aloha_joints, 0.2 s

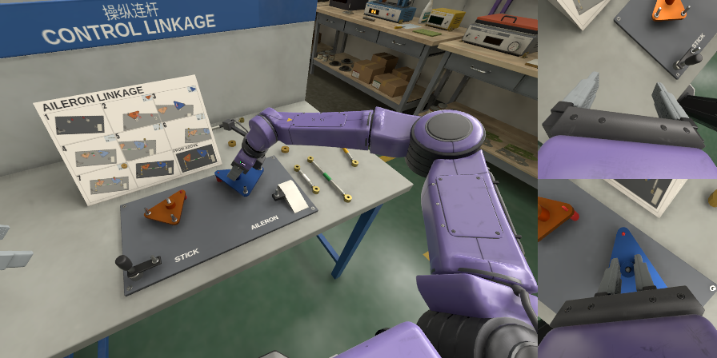R joints 111 36 62 88 98 53 -22, 625 -100 66, 32 40 -86, 78 -62 1, 26. L joints 136 88 57 107 -41 -89 173, 492 367 148, 32 -42 -85, -79 -61 0, 94. Torso joints 685. Base. Head -20 46. Camera 126 -28 543, 65 -24 -72, -34 -94 0
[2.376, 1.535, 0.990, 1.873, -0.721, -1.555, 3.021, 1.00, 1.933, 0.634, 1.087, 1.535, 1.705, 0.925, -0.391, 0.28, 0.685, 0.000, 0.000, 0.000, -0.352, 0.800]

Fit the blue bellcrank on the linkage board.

[2.376, 1.537, 0.990, 1.874, -0.722, -1.556, 3.021, 1.00, 1.924, 0.631, 1.083, 1.535, 1.699, 0.912, -0.383, 0.00, 0.685, 0.000, 0.000, 0.000, -0.352, 0.800]
